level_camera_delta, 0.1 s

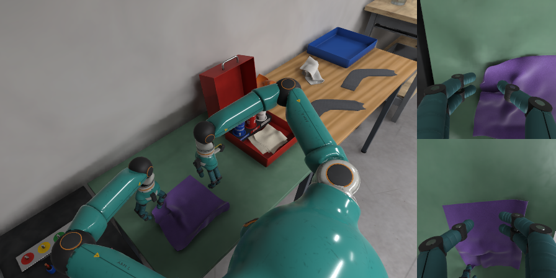R -26 850 648, 0 100 -1, 69 -1 -73, 40, tips 0 -29 145, 12 28 147, -12 28 147. L -222 904 551, 0 100 -1, 72 1 69, 34, tips 0 26 145, 12 -25 147, -12 -25 147. Base. Camera 948, -2 70 71, 100 2 0

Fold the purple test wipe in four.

R500500500t500500500i500501500m500501500 L499515500500500500501t500500500i500500500m500500500 B500500500
